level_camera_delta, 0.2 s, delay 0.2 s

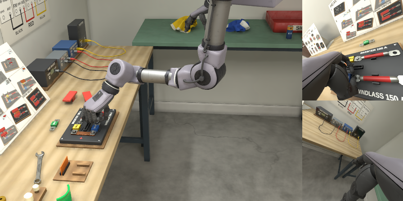R 223 521 1795, 0 100 0, -86 0 50, 96, tips 15 -12 123, 26 105 124, 5 106 125, -16 106 122, -40 102 103. L -220 667 1126, 1 100 1, 91 -1 42, 5, tips 16 -32 108, 22 -60 109, 5 -43 74, -11 -40 66, -27 -38 60. Base. Camera 704, -1 46 89, 100 3 0

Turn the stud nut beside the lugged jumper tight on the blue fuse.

R500500500500500500500 L503499501499388500499t500500500i500501500m500500500r500500500l500500500
